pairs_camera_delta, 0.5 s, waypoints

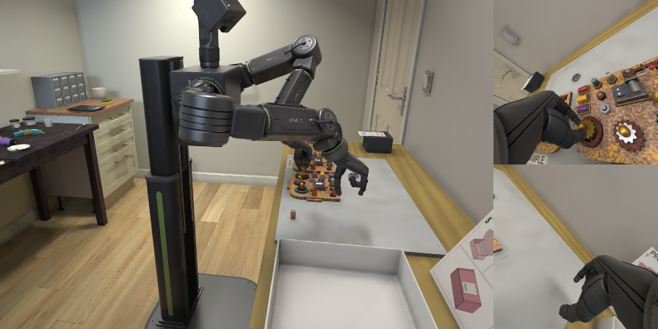R 264 69 870, 0 94 35, 100 -1 2, 27, tips 13 12 105, 13 67 105, 6 36 63, -8 34 55, -18 32 50. L 199 10 1227, 0 94 35, -93 13 -34, 2, tips 14 -29 104, 13 -51 105, 5 -37 56, -8 -35 50, -18 -34 45. Base. Camera 1314, 0 -94 -35

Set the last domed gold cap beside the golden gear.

R: position x=+0 y=-1 z=+0 rotation rx=-0.4 ry=+0.2 rz=-0.1 grip=+1 thumb thumb_x=+0 thumb_y=+0 thumb_z=+0 index index_x=+0 index_y=+0 index_z=+0 middle middle_x=+0 middle_y=+0 middle_z=+0 ring ring_x=+0 ring_y=+0 ring_z=+0 little little_x=+0 little_y=+0 little_z=+0 | L: position x=+0 y=+8 z=+3 rotation rx=+0.0 ry=-0.1 rz=+0.4 grip=-2 thumb thumb_x=+0 thumb_y=-4 thumb_z=-1 index index_x=+1 index_y=+4 index_z=-1 middle middle_x=+0 middle_y=+0 middle_z=+0 little little_x=+0 little_y=+0 little_z=+0 | base forward=+0 left=+0 turn_left=+0.0
